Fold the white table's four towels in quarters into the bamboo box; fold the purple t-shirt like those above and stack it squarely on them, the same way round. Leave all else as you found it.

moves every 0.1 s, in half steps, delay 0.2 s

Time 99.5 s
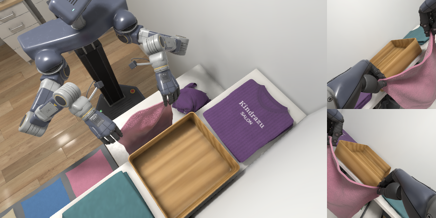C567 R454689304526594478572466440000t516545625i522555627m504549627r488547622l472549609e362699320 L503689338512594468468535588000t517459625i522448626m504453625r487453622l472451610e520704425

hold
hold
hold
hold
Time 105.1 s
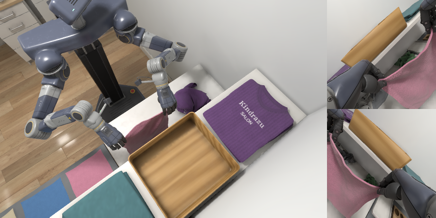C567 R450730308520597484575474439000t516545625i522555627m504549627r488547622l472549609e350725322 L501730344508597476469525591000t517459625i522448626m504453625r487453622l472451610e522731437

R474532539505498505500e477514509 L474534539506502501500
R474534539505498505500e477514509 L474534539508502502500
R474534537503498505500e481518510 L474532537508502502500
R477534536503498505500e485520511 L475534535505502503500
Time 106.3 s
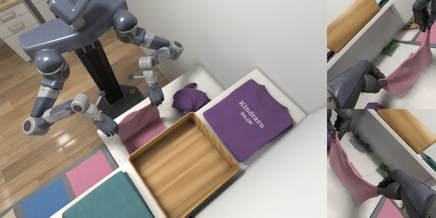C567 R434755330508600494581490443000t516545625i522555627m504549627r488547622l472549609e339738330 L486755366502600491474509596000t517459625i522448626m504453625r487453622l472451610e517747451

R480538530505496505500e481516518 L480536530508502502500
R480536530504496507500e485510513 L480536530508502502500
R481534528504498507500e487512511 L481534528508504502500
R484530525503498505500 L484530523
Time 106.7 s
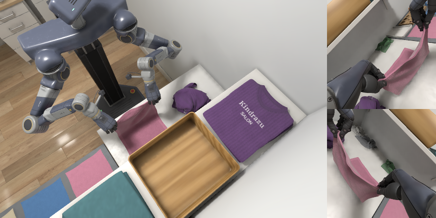C567 R430763337503600498583496445000t516545625i522555627m504549627r488547622l472549609e335742334 L481763373500600497476503597000t517458625i522448626m504453625r487453622l472451610e515751456

R490520516503498503500 L488520516504502501500
R493512511501498502500 L493512511
hold
hold
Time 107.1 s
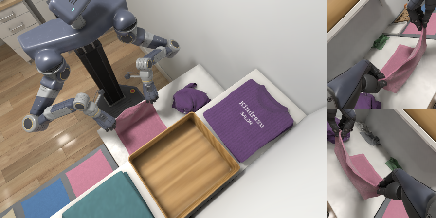C567 R427768341501600500584500446000t516545625i522555627m504549627r488547622l472549609e333744336 L478768376500600499478500597000t517458625i522448626m504453625r487453622l472451610e513753459

hold
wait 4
R500502498 L502502499502500500500
R506506493501502502500 L506506493504498501500
R512510484503502505500 L511510482506498501500
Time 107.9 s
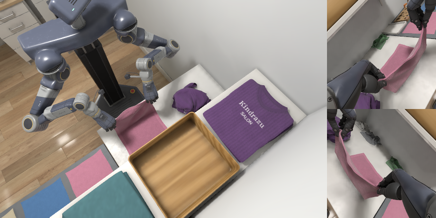C567 R427769341500600500584500446000t516545625i522555627m504549627r488547622l472549609e333744336 L478769377500600500478500597000t517458625i522448626m504453625r487453622l472451610e513754459

R518514476505502505500 L516514475506498501500
R522520468506504508500 L522520468508496502500
R523524464506504508500 L525524465510496500500
R523524464506504508500 L525526465510496500500
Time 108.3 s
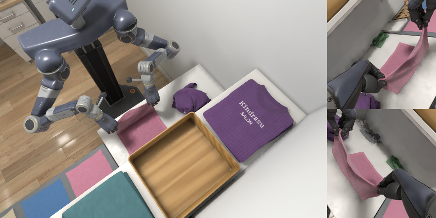C567 R430772336496600503583505444000t516545625i522555627m504549627r488547622l472549609e338744333 L482771372498600504476495597000t517458625i522448626m504453625r487453622l472451610e514753455

R525526465506506510500e531492483 L525526467510496502500e505488472
R525526467504506509500e533490483 L523528466510496502500e505488472
R522528468504504507500e532496487 L522530468510496502500
R520530468506504508500e531498489 L522530468510496502500
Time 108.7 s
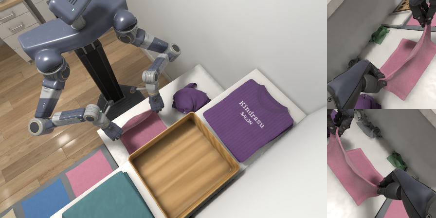C567 R436778328489599508580514441000t516545625i522556627m504549627r488547622l472549609e345742330 L488778364496599513473487595000t517458625i522447626m504453625r487453622l472451610e515751448

R521530466506504508500 L522530468510496502500
R522532468506504508500 L522532468510496502500
R522534470506504508500 L522532470510494502500
R520534470504504507500 L522534470510494502500i495530484
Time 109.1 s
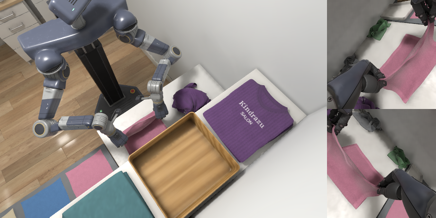C567 R440784322484598513578520440000t516546625i522556627m504550627r488547622l472549609e350742328 L492784358494598520471479593000t517458625i522447626m504453625r487453622l472451610e514750443

R520534470504504507500 L519536472508496502500
R519536472506504508500 L519536472507496504500
R519538474506504508500 L519536474509496504500
R517538473506506508500 L519538474510496502500
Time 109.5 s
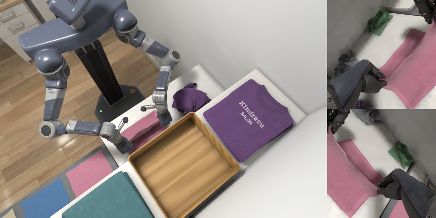C567 R445792315478596518574528439000t516546625i522556627m504550627r488547622l472549609e358743327 L497792351491596527468471590000t517458625i522447626m504453625r487453622l472451610e513749436

R517538473505506505500e538498497 L516538475508494502500
R516540475505506505500 L516540477508492502500
R514540477504506507500 L516540477508494502500e488492466
R513536481505506505500 L515536481506494501500
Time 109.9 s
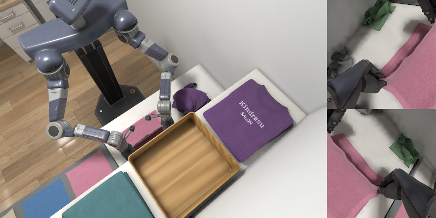C567 R449802308473593525569536438000t516546625i522556627m504550627r488547622l472549609e368743327 L502802345486593534465463586000t517458625i522447626m504453625r487453622l472451610e510749427

R510532486503506505500 L512532484506494501500
R506522491501504502500 L506522491
R503512495502504500500 L503512495502498500500
R500504498500502500500
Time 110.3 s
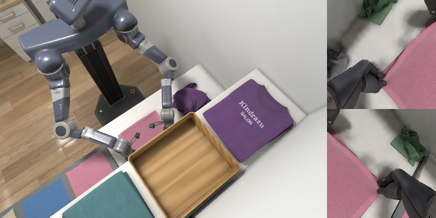C567 R452810304470591529565542436000t516546625i522556627m504550627r488547622l472549609e375744328 L505810341483591539462458582000t517458625i522447626m504453625r487453622l472451610e507748421

hold
hold
hold
hold
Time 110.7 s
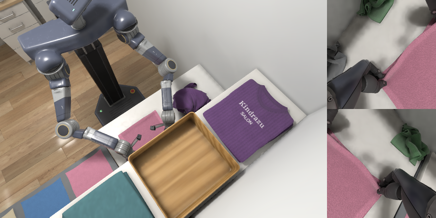C567 R453811303471591530564542436000t516546625i522556627m504550627r488547622l472549609e376744328 L505811340483590539462457582000t517458625i522447626m504453625r487453622l472451610e507748420

Rt506545472i496468484 L498500501t505457473m502512493
R500500500t504535481i496474488m501488493r500501500l500501500 Lt503466481i496523489m501508495r500498500l500498500
Rt501509495i498491496m500501497r500508500l499507500 L500500500t499489495i498503498m501496499r500492500l499491501
R500498500t499498499i498494498m499501498r500505500l500504500 L500498500498500501500t498499499i499501498m501495500r500494500l499494500
R500498500500500502500t498487499i498504498m499510499r500508500l500510500 L500498498t498511500i499491499m501486501r500488500l500487500
R500498500t499492500i498497498m500505500r500503500l501503500 Lt497506500i499500498m501492501r500497500l501497499
R500498500t499485499i499506497m500513499r500509500l501508500 L500498500t497514500i498492498m501484500r500491500l501492499
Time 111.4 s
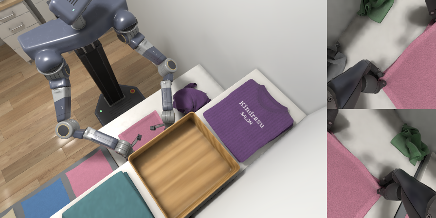C567 R453811303470591530564542436000t516543624i522558627m504552625r488552622l472554609e376744328 L505811340482591538462458582000t517458624i522443627m504449624r487447622l471444610e507748420

R502498500t500494500i500503499m500504500r500506500 L500498500t499505500i500497500m501494500r500496500l501497500
R502498500t500492500i500509500m500508500r500510500l500510500 L500498498t500508500i500492500m500493500r500491500l500491500
R500498498r500507500
R500498498t500494501i500507501m500506500r500508500l500508500 L500498500t501505500i500494500m499496500r500493500l500493500
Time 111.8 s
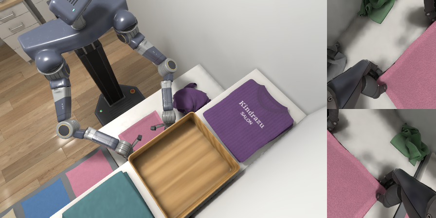C567 R453811303470590530564543436016t515531624i521561624m504563625r488560622l472562609e377744328 L505811339482591538462458582018t514470624i521438625m505435625r487439622l472437609e507748420

R500498500t500496500r500504500l500504500 L500498500t501504500
R500496500t500495500i500505500m500505500r500505500l500505500 L500496498t500505500i500496500m500496500r500495500l500495500
R500496498t500498500i500503500m500502500r500503500l500503500 L502496499t500504500i500496500m500496500r500496500l500496500
R500498498t500495500i500505500m500505500r500505500l500505500 L502496499t500505500i500495500m500495500r500495500l500495500
